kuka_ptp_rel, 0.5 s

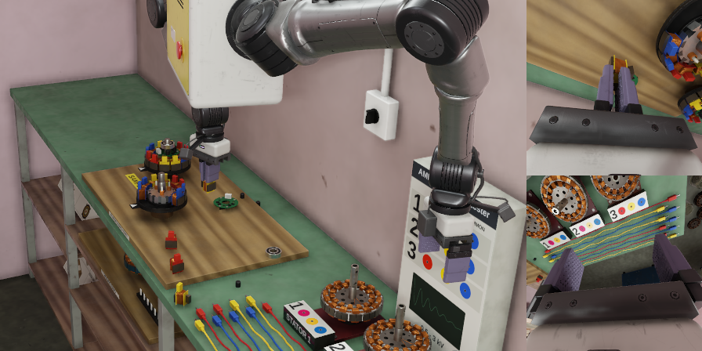R joints -43 121 -12 126 72 -30 56, 301 -447 1135, 0 0 -100, 0 -100 0, 94. L joints -28 70 -57 131 3 -59 111, 42 320 967, 0 0 -100, -55 84 0, 7. Torso joints 620. Base. Camera -350 -1648 1893, 24 88 -42, 97 -24 4

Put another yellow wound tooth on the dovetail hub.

R: PTP_REL {A1 0.04, A2 0.06, A3 -0.01, A4 -0.06, A5 0.13, A6 0.04, A7 -0.10}
L: PTP_REL {A1 -9.37, A2 4.69, A3 -5.08, A4 -4.08, A5 -17.28, A6 8.26, A7 -2.76}
L: GRIP(0.4)
